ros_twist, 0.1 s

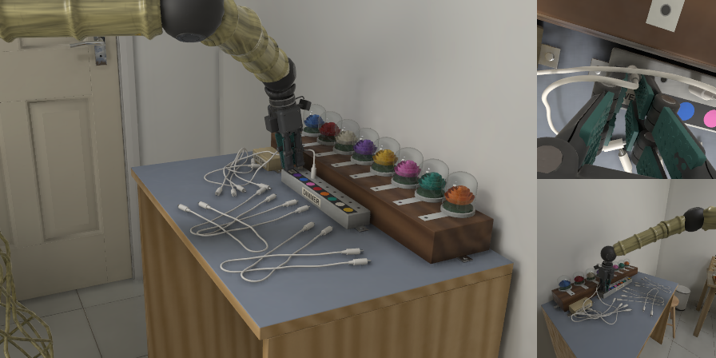R 872 68 63, 19 4 -98, 21 -98 0, 11. Base. Camera 460 -1413 591, 22 91 -35, 97 -23 1

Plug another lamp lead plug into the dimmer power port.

twist: {linear: {x: 0.025, y: 0.003, z: -0.015}, angular: {x: -0.04, y: 0.14, z: 0.00}}
gripper: {position: 0.000}
cmd_vel: {linear: {x: 0.000, y: 0.000}, angular: {z: 0.00}}
